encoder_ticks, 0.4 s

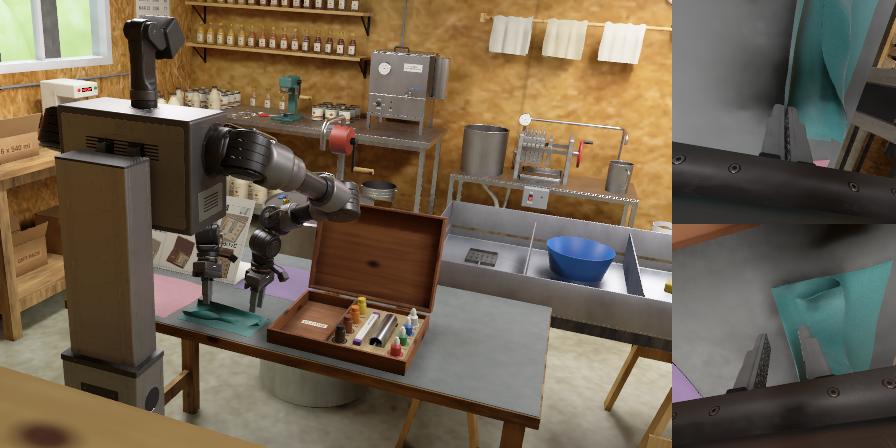R joints 62 27 -108 104 -59 -28 73, 365 -156 40, -3 11 -99, -100 3 3, 32. L joints 64 4 -113 73 -56 9 70, 360 11 25, -41 -21 -89, -91 3 42, 2. Torso joints 904. Base. Camera -1246 -895 924, 90 28 -32, 31 -95 6
2751,2358,820,3236,1377,1727,2879,32,2771,2091,766,2875,1410,2153,2845,2,904,0,0,2048

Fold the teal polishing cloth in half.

2742,2351,802,3210,1406,1727,2857,32,2771,2091,765,2874,1410,2154,2844,1,904,0,0,2048
